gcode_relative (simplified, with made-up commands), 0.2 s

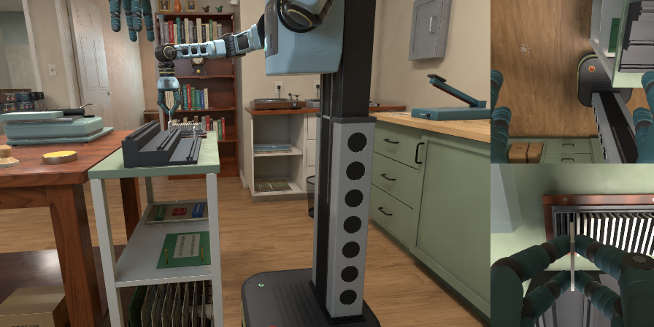R 462 -353 908, 0 1 -100, -100 0 0, 0, tips 19 -6 130, 19 7 130, -19 6 130, -19 -6 130. L 438 268 1114, 0 0 -100, 0 -100 0, 112, tips 19 66 131, 19 -66 131, -19 -66 131, -19 66 131. Base. Camera 293 964 1005, -9 -97 -24, -99 10 -2

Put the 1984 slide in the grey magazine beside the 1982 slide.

T1 G91 G1 X-0.2 Y-0.7 Z-0.1
T2 G91 G1 X0.3 Y0.3 Z-0.2
